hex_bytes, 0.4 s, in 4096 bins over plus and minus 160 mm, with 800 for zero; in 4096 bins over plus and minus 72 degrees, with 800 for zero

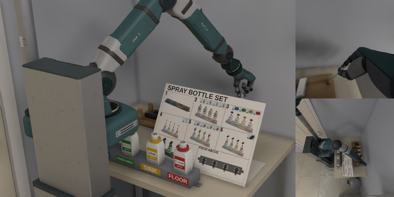R 360 687 1709, -5 98 21, 97 0 24, 1, tips 15 35 124, 16 58 125, 6 44 66. Base. Camera 889, -1 38 93, 100 4 0

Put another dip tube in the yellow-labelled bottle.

8C573142386F6BD645FFF80080080080080080080180E7F1800800800
